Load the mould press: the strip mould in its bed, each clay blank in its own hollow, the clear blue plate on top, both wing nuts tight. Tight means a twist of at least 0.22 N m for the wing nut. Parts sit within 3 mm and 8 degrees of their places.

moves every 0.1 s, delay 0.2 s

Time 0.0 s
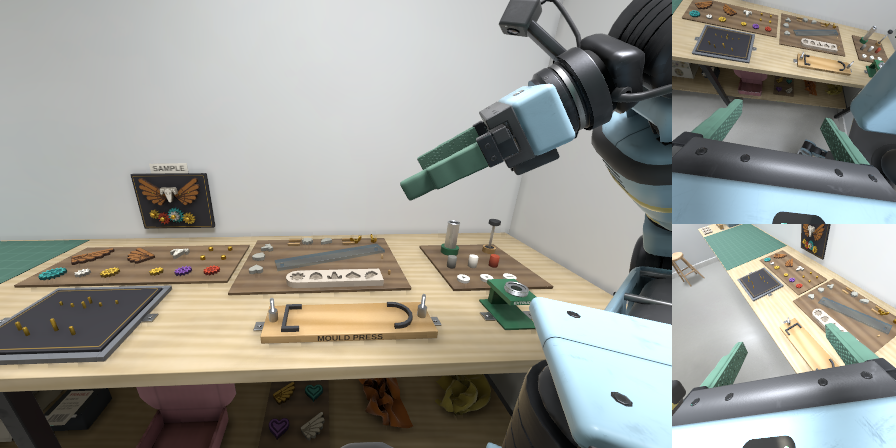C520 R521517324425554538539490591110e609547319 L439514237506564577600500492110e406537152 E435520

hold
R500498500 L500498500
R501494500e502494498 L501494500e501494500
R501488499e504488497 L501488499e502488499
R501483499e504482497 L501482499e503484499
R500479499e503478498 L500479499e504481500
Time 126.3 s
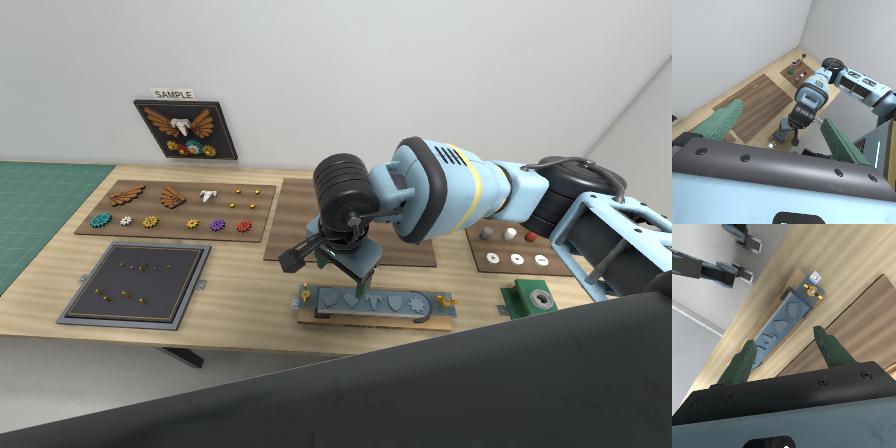C551 R502611302500600500425500566080e578567310 L470506307566563540552500415110e384529270 E489551

R500500500
hold
hold
hold
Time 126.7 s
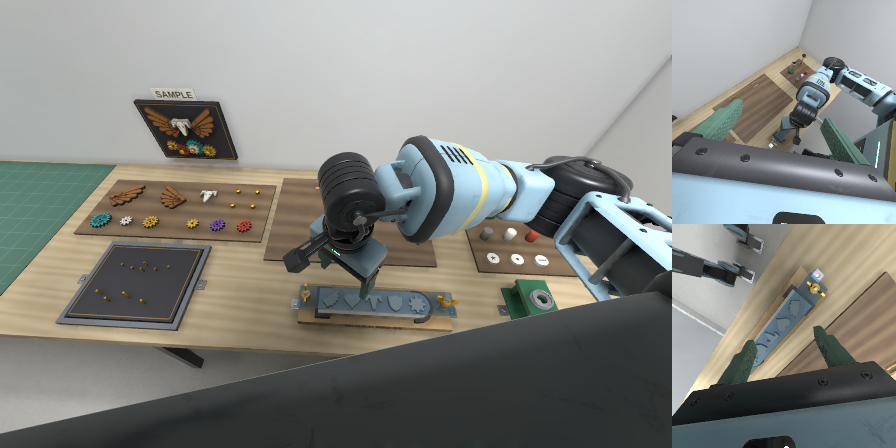C551 R503611302500600500425500566080e579567310 L470506307566563540552500415110e384529270 E489551

hold
hold
hold
hold
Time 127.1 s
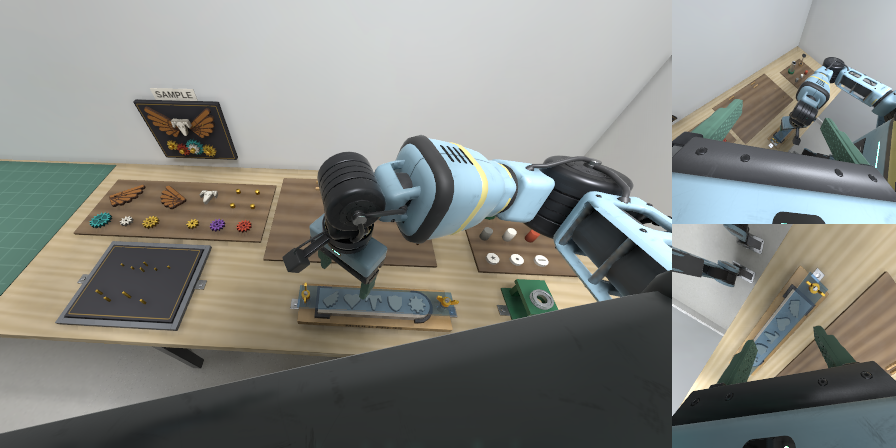C551 R503611302500600500425500566080e579567310 L470506307566563540552500415110e384529270 E489551

done
